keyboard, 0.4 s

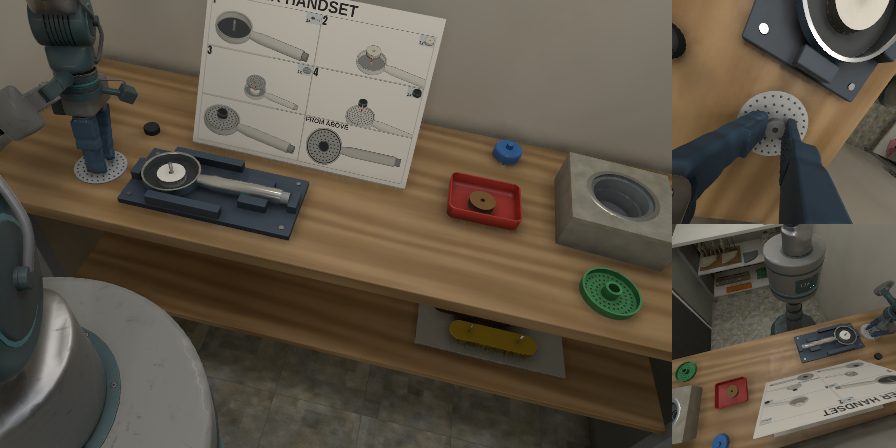R -369 625 673, 0 98 -18, -2 -18 -98, 21. Base. Camera 642, 7 74 67, 100 -9 0

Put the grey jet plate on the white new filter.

> r17 x10
